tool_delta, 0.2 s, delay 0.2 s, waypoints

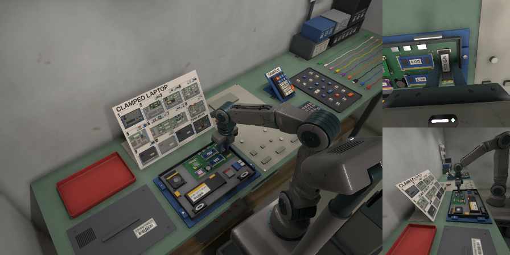R 126 946 754, 0 100 0, 80 0 60, 27. Base. Camera 986, -1 73 68, 100 2 0

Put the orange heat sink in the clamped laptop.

R502503480500499500500 B500500501
